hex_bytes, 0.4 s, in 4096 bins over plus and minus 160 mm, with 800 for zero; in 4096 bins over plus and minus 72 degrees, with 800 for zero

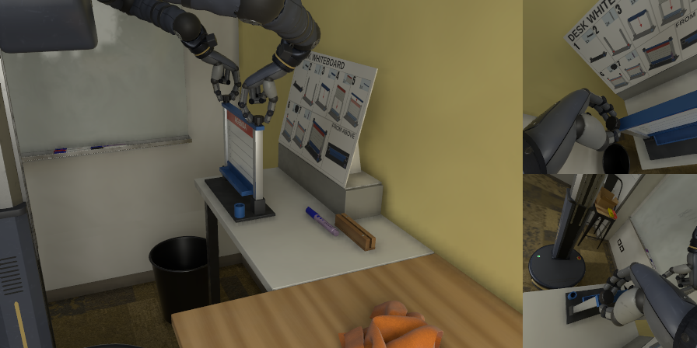R -7 306 1167, 0 100 0, -96 0 29, 24, tips 15 27 124, 24 67 125, 6 65 125, -10 40 66, -21 39 59. L -102 305 1405, -1 100 1, -83 0 -55, 21, tips 16 -29 124, 24 -65 125, 6 -65 125, -10 -40 62, -21 -39 56. Camera 571, 0 36 93, 100 0 0

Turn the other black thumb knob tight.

80C8037F9807807C9DEFB8028737DE7FD7B77EE80179D7E88017FD7CC80580E7C87F580B8017F87FEC9FF028007CC7F38018187F28008277EC8018017EB7FF7FF7DB
